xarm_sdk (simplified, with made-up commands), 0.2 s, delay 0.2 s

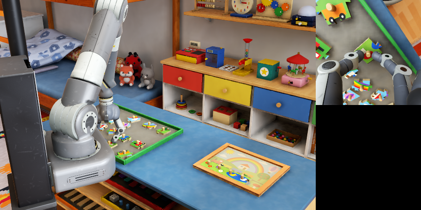R 270 399 42, 0 -1 -100, -94 35 0, 16, tips 0 -22 176, 30 125 157, 0 18 178, -30 124 157. Base. Camera -130 -1078 845, 37 84 -39, 91 -40 -2
arm.set_servo_cartesian([270.4, 399.2, 41.5, -180.0, -0.4, -110.7])
arm.set_gripper_position(90)
arm.move_thumb(0.0, -21.6, 175.5)
arm.move_index(30.3, 124.7, 157.0)
arm.move_middle(0.0, 17.8, 178.2)
arm.move_ring(-30.3, 124.2, 157.1)
base.move(0.0, 0.0, 0.0)

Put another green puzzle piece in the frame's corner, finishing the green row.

arm.set_servo_cartesian([269.7, 399.6, 37.9, -179.9, -0.3, -110.6])
arm.set_gripper_position(45)
arm.move_thumb(0.0, -19.9, 175.5)
arm.move_index(30.3, 124.3, 157.1)
arm.move_middle(0.0, 13.4, 177.3)
arm.move_ring(-30.3, 123.9, 157.2)
